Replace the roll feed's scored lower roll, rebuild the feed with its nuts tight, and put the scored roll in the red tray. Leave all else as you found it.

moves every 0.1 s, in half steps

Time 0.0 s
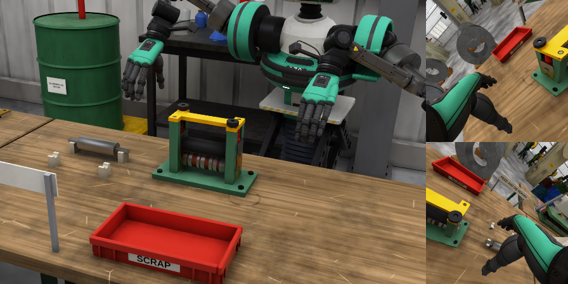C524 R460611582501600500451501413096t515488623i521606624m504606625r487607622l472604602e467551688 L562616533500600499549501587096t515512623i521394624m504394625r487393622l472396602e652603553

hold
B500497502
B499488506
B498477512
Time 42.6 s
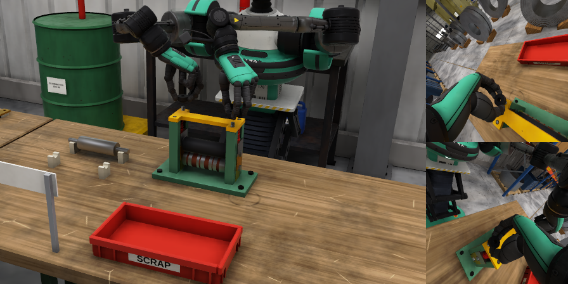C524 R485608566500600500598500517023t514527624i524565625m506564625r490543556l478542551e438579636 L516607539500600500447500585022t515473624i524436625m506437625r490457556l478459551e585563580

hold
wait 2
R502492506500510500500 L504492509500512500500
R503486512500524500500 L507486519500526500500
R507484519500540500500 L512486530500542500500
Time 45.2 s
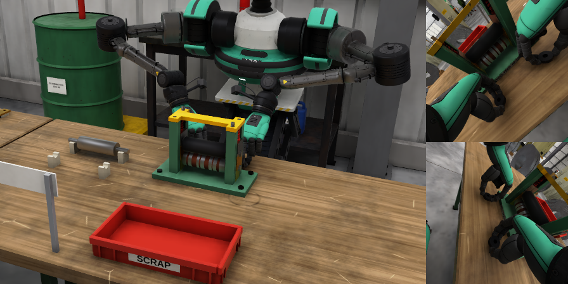C524 R493658588500600500560499420023t514527624i524565625m506564625r490543556l478542551e420591666 L528657573500600500552500585022t514473624i524436625m506437625r490457556l478459551e623587582

hold
Rt501514496i499493498m500494498 Lt503486497i499508498m500506498
R500496500t500505499i500498499m500498499 L500496500t501495499i500503499m500502499
Rt500499500i500501500m500501500 L500494500t500501500i500499500m500499500
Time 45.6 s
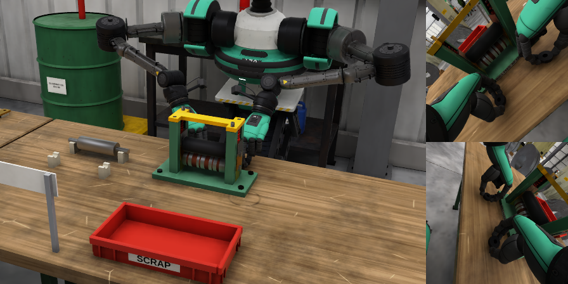C524 R493658588500600500560500420023t514527624i524565625m506565626r490543556l478542551e420591666 L528657573500600500552500585023t514474624i524436626m506437625r490457556l478459551e623587582

R500490500t500499500i500501500m500501500 L500490500t499501500
R500468500t500498500i500502500m500502500 L500468500t499502500i499498500m500498500
R500438500t500498500i500502500m500502500e497472507 L500440500t500502500i500498500m500498500
R500406500502504499500t500495500i500506500m500507500r500499501l500499501e497460509 L499406498501500502500t500505500i500494500m500493500r500501501l500501501
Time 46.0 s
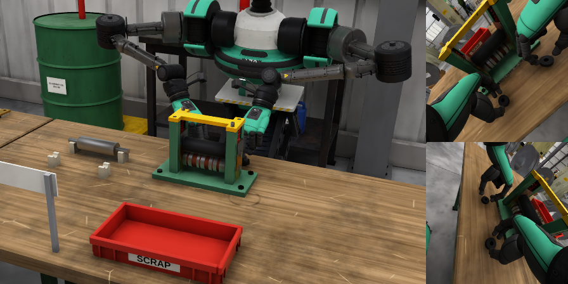C524 R492651588500600500560500420028t514525624i524568625m506567626r490543556l478542551e419588667 L528650573500600500552500585027t514476624i524433626m506434625r490457556l478459551e624585583

R499382498500510496500t501491500i500510500m500510500r500499502e497458514 L499384498502502503500t501509500i500490500m500489500r500501502l501502503
R500372496500516493500t501493500i500508500r500498506l501498505 L498374497502504506500t501506500m500490500r500502506l501502505
R498370494501522490500r500499504l501499504 L498372494503504508500r500501504e518454517
R498370489502524489500r500499507 L495370489504502509500e514454515
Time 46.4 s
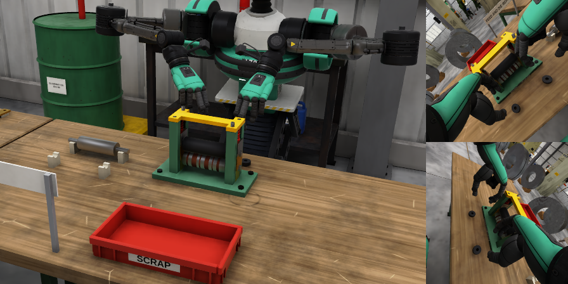C524 R492625587505600499551497414045t515517624i524577626m506577626r490541560l478540555e419579670 L528624572496600501554501584045t515483624i524424626m506423626r490459561l479461555e629575586

R499378479501528487500l500500502 L488378482505504511500i500499500r500502503l500500502
R498410444501540483500r500499504 L464412455508506516500r500502503
R495450403502552477500r500500502l500500502 L440450425509508521500r500501503l500500502e467496486
R493482378501556476500e528484429 L425482406508508523500l501500502e453504478
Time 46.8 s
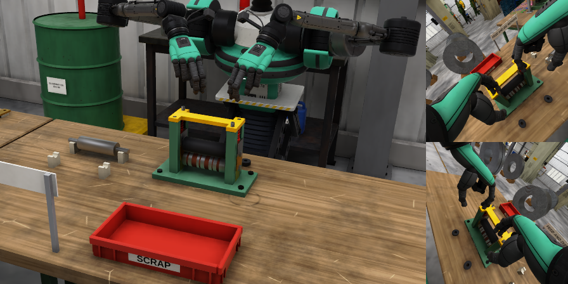C524 R492605576517599497523493403046t515516624i524577626m506577626r490540565l478539557e422572664 L520604563485599507557503582046t515483624i524423626m506423626r490461564l478461557e626570586

R492500381500552478500l501500502e529486434 L425502406507506522500r500499502
R495518418497536485500e522500453 L448524434505504516500l501500502e471512485
R498538461497520492500e510514475 L475540469501502509500l500500501e484524489
R500528488l500500501 L492526491
